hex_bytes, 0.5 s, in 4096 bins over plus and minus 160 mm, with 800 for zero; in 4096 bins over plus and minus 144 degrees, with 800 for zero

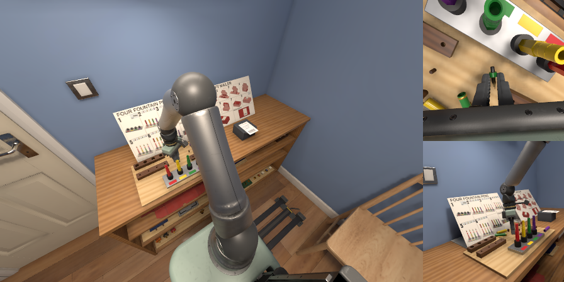R -193 628 474, 4 100 -9, -38 -7 -92, 11. Base. Camera 690, 0 72 70, 100 0 0

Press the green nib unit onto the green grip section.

8A085C4F775968F6FEFFF800800800
